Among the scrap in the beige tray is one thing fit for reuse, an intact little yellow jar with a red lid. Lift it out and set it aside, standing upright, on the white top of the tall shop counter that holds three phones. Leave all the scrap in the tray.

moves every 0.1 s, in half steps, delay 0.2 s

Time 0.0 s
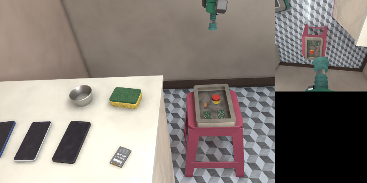C542 R540599418500600500402500479040e562561411

hold
R502510506
R506524516
R509544529
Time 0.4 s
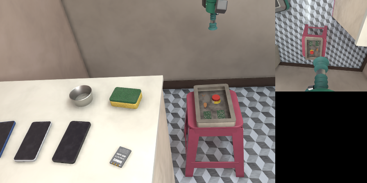C542 R540600418500600500402500479040e562561412

R512560542
R516574552
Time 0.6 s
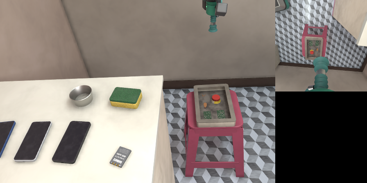C542 R541604421500600500402500479040e563565414

R518584558
R520588564
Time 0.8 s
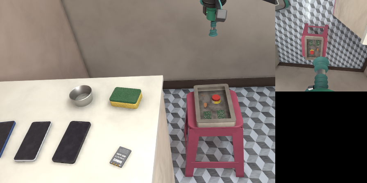C542 R542612427500600500402500479040e564572419

R522590566
R520588567
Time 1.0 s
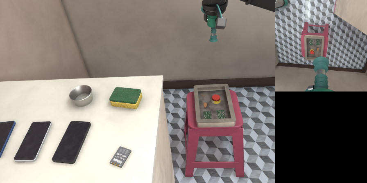C542 R544621433500600500402500479040e566581425

R519584565
R519586565
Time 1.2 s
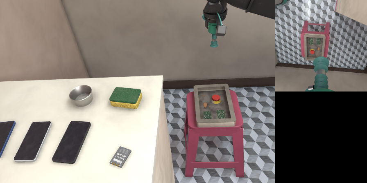C542 R546631441500600500402500479040e568589431

R522586566
R522586566
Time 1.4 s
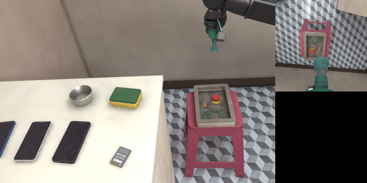C542 R548640448500600500402500479040e570597437

R520586567
R519584565
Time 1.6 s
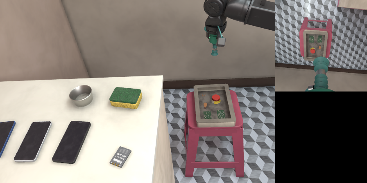C542 R551650455500600500402500479040e572606443

R519582565
R521586568
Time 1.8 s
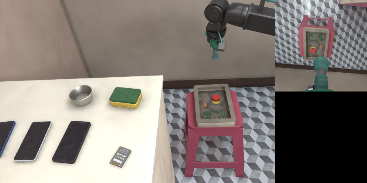C542 R552659462500600500402500479040e574614449

R522586566
R520584564
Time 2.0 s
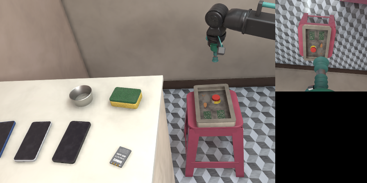C542 R555669470500600500402500479040e576622456

R520586567
R520586567
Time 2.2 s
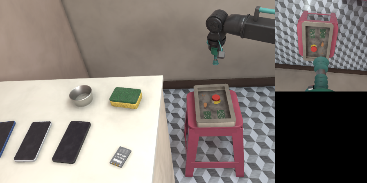C542 R557678477500600500402500479040e577630462

R520586564
R519586563
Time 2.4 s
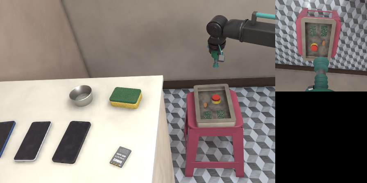C542 R559687484500600500402500479040e579638469

R519588563
R518588561
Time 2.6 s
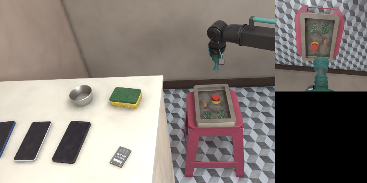C542 R561697491500600500402500479040e581647475

R518588561
R518590558
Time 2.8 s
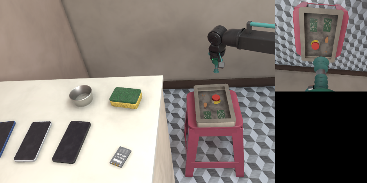C542 R563707498500600500402500479040e582655482

R519592560
R518592555
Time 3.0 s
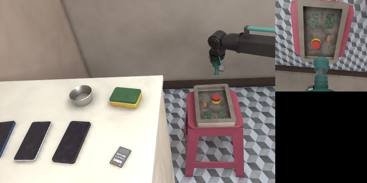C542 R565717504500600500402500479040e583664488

R517594554
R514596551
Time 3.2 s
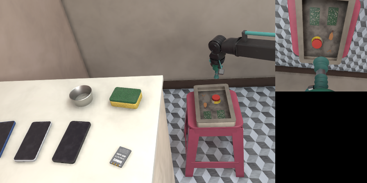C542 R567727510500600500402500479040e584673493

R513598546
R512596539
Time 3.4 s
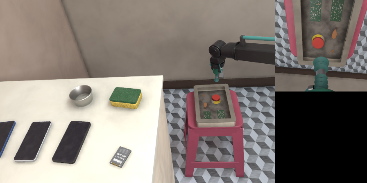C542 R568737516500600500402500479040e585682499

R509586529
R506570519
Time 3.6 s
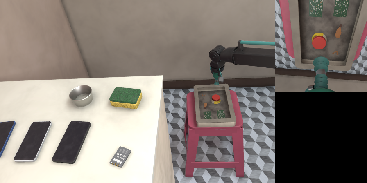C542 R570748520500600500402500479040e586692503

R505558512
R502544506
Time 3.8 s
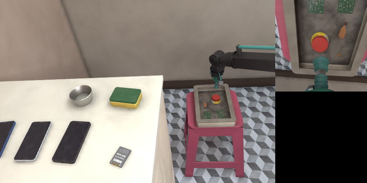C542 R570756523500600500402500479040e586699505

R501532502
R500518500
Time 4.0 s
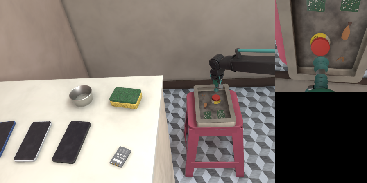C542 R571761523500600500402500479040e587704506

hold
hold
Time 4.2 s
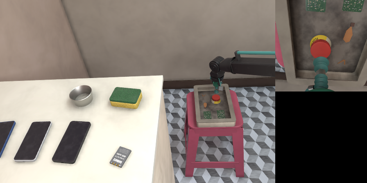C542 R571763523500600500402500479040e587706506

hold
hold
R500514506
